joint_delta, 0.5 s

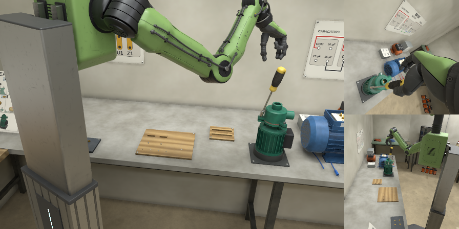R joints 47 25 89 -105 10, 611 -398 440, -10 -16 -98, 88 -47 -1, 56, tips 15 12 124, 24 82 125, 6 82 125, -10 40 66. Torso joints 923. Base. Camera -530 -760 767, 72 52 -46, 60 -80 2

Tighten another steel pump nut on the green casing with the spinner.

R512523475472695501t500500499i500500500m500500500r500500500 B500500500
